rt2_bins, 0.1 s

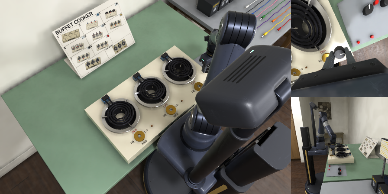R 271 -301 142, -1 0 -100, -18 -98 0, 35. Base. Camera -62 429 1118, 37 -33 -87, -66 -75 0

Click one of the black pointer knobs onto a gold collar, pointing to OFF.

0 131 151 128 129 128 149 195 128 128 128
